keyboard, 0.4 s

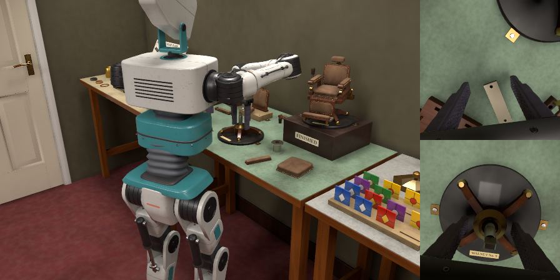R 120 694 1767, 0 100 0, 59 0 -81, 80. L -25 695 1935, 0 100 0, -15 0 -99, 76. Base. Camera 753, -1 40 92, 100 4 0

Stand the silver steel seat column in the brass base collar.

R> d1 r29 s1 L> a34 r19 w48 e12
